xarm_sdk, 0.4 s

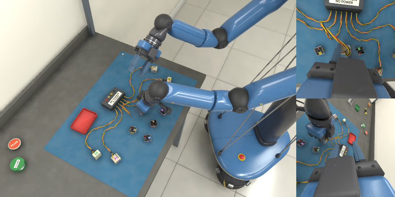R 736 23 203, 55 64 -54, 73 -6 68, 43. L 726 100 45, 27 -26 -93, -69 -72 0, 29. Camera 760 696 1011, -6 -55 -83, -100 10 1
right.set_servo_cartesian([736.5, 23.1, 203.3, 128.4, -29.8, 117.5])
right.set_gripper_position(388)
left.set_servo_cartesian([725.7, 100.0, 45.1, -180.0, -21.8, -43.7])
left.set_gripper_position(260)

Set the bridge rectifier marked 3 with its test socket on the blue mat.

right.set_servo_cartesian([736.5, 23.5, 203.3, 128.4, -29.8, 117.5])
left.set_servo_cartesian([725.9, 100.5, 41.5, -180.1, -21.8, -43.6])
left.set_gripper_position(0)
